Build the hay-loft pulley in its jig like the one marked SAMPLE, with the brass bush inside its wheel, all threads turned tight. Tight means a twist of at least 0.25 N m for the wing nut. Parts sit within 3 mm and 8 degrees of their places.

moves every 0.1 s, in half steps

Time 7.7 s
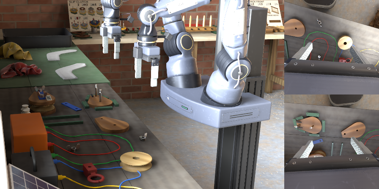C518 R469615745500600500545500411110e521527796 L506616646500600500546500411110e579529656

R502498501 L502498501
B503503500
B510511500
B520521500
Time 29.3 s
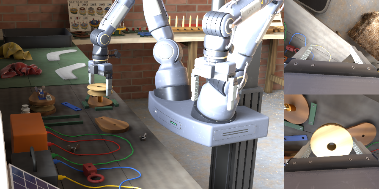C518 R459652735500600500567499426107e500533759 L554612574500600500577500436110e605528627

R503510621
R503516610
R503516577
R502512546
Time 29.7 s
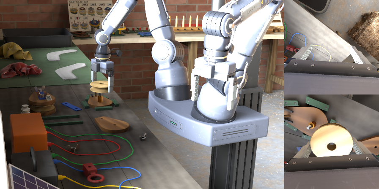C518 R460656755500600500567500426107e504532762 L554612574500600500577500436110e605528627

R501506522
hold
hold
hold
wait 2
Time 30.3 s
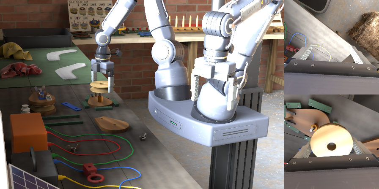C518 R459656757500600500567500426107e503533763 L554612574500600500577500436110e605528627

R502498497
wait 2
R500498500
hold
R501498503
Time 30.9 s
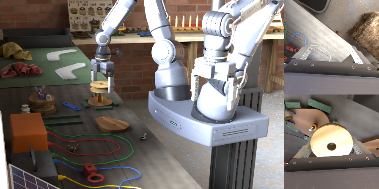C518 R459656756500600500567500426107e503533762 L554612574500600500577500436110e605528627

R499498513
R495498527
R490500550
R486500569
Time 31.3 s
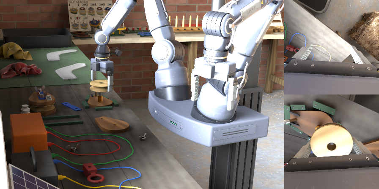C518 R458656762500600500567500426107e503533764 L554612574500600500577500436110e605528627

R487506567
R491512553
R496524530e485518524
R499534509
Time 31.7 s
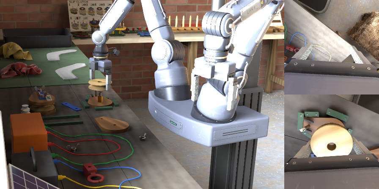C518 R456659773500600500567500426107e500537768 L554612574500600500577500436110e605528627

R500540500
R501538498
R500530500
R500520500
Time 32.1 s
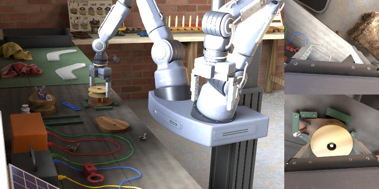C518 R455668773500600500567500426107e494541771 L554612574500600500577500436110e605528627

R503518499
R503520499
R503524499
R503528499
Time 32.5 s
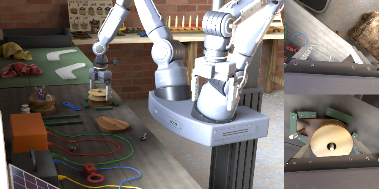C518 R455671773500600500567500426107e492543772 L554612574500600500577500436110e605528627

R502532501
R502532501
hold
hold
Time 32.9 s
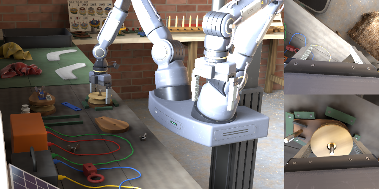C518 R455675773500600500567500426107e489546773 L554612574500600500577500436110e605528627

hold
R503518499
R503522499
R503520499
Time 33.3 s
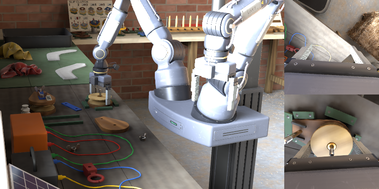C518 R455676773500600500567500426108e488546773 L554612574500600500577500436110e605528627

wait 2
R502508501
R502504501500500500510
R502502501
R502500501
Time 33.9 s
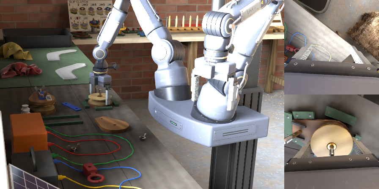C518 R455676773500600500567500426107e489546773 L554612574500600500577500436110e605529627

R502488501
R503470499
R503452499
R501440498
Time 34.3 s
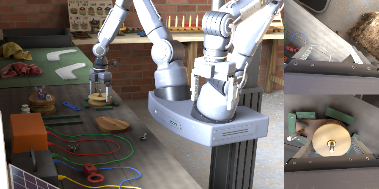C518 R456671773500600500567500426110e492543772 L554611574500600500577500436110e605528627

R501424498
R501416494500500500460
R503428472498500499460
R502448443498498499460
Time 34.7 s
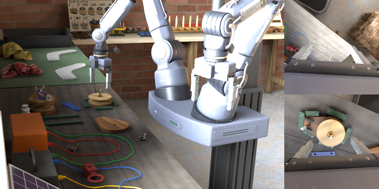C518 R456654771500600500567500426110e503534765 L554612574500600500577500436110e605528627

R502474412500494500500
R505494393500490500500
R506500379500484500460
R505500369500480500469
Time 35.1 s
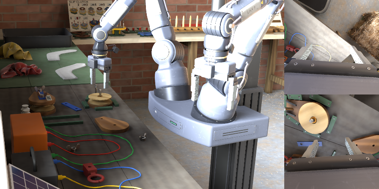C518 R457651749500600500572500431070e504532761 L554612574500600500577500436110e605528627

R505500369498476499500
R505502369498472499500
R505502369497472501500e441522485
R505500369499472502500
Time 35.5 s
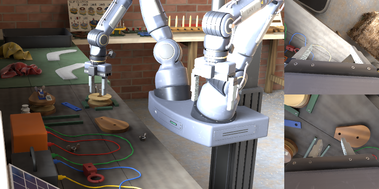C518 R458651720500600500584500446054e494535758 L554612574500600500577500436110e605529627

R505500369499470502500
R505500369498470499500
R506500368498472499500
R505500369500472500500
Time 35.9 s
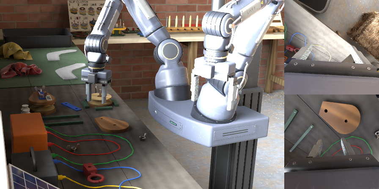C518 R459651692500600500594500466054e479541747 L554612574500600500577500436110e605529627

R506500370500472500500
R505500372497470501500
R505500372497470501500e454544414
R506500370500472500500e460548408
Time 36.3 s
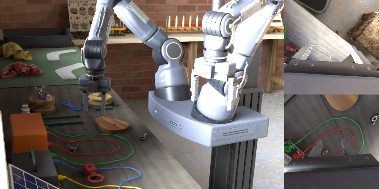C518 R460652663500600500599500488054e467549728 L554612574500600500577500436110e605529627

R505500369500472500500
R505500369499470502500
R505500369497470501500
R505498369497470501500
